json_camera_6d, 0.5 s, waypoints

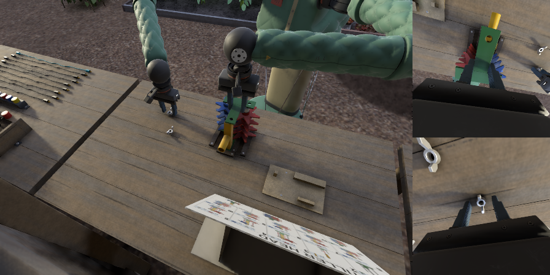R -165 -119 966, 6 61 79, -92 -28 28, 47. L 100 -100 704, 6 61 79, -92 -26 28, 32. Camera 698, -6 -61 -79
{"right": {"position": [-0.165, -0.119, 0.966], "rotation": [-0.389, 0.742, -0.546, -0.920, -0.277, 0.279], "gripper": 0.047}, "left": {"position": [0.100, -0.100, 0.704], "rotation": [-0.381, 0.744, -0.550, -0.923, -0.265, 0.281], "gripper": 0.032}}

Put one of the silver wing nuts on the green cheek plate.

{"right": {"position": [-0.165, -0.118, 0.968], "rotation": [-0.389, 0.738, -0.551, -0.919, -0.274, 0.282], "gripper": 0.007}, "left": {"position": [0.099, -0.108, 0.712], "rotation": [-0.381, 0.743, -0.549, -0.922, -0.265, 0.281], "gripper": 0.022}}
